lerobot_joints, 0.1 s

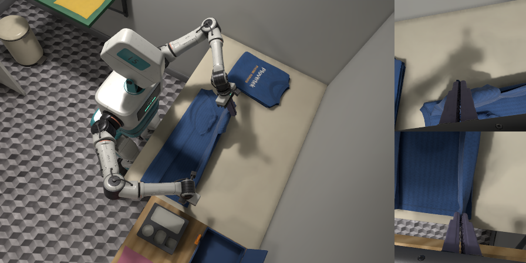R joints 115 44 -117 84 -71 83 -56, 524 -288 842, 0 0 -100, 100 1 0, 4. L joints 131 46 -112 109 -85 75 60, 524 210 968, 47 0 -88, 0 -100 0, 3. Torso joints 217. Base. Camera 608 -597 2405, -12 39 -91, 87 49 9
{"right_j1.pos": 114.7, "right_j2.pos": 43.6, "right_j3.pos": -117.3, "right_j4.pos": 83.7, "right_j5.pos": -71.2, "right_j6.pos": 82.9, "right_j7.pos": -55.7, "right_grip.pos": 3, "left_j1.pos": 131.3, "left_j2.pos": 46.4, "left_j3.pos": -112.1, "left_j4.pos": 109.3, "left_j5.pos": -85.5, "left_j6.pos": 75.4, "left_j7.pos": 60.5, "left_grip.pos": 3, "t1.pos": 217.3, "forward.pos": 0.0, "left.pos": 0.0, "turn_left.pos": 0.0}

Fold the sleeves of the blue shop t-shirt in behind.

{"right_j1.pos": 114.4, "right_j2.pos": 42.5, "right_j3.pos": -116.9, "right_j4.pos": 81.5, "right_j5.pos": -70.9, "right_j6.pos": 83.5, "right_j7.pos": -56.7, "right_grip.pos": 0, "left_j1.pos": 130.9, "left_j2.pos": 44.6, "left_j3.pos": -111.3, "left_j4.pos": 104.9, "left_j5.pos": -85.6, "left_j6.pos": 75.4, "left_j7.pos": 58.1, "left_grip.pos": 0, "t1.pos": 217.3, "forward.pos": 0.0, "left.pos": 0.0, "turn_left.pos": 0.0}
